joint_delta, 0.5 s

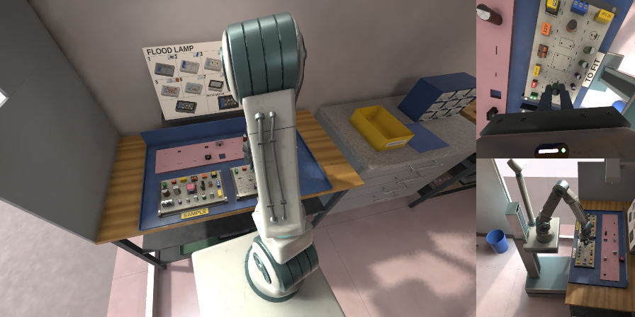R joints -11 22 -27 133 21 29 41, 409 -77 902, 0 1 -100, -96 -29 0, 14. Torso joints 525. Base. Head -18 51. Camera -4 127 1531, 60 -19 -78, -31 -95 0

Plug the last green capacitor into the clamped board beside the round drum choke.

R645500443523542492464486 E501500
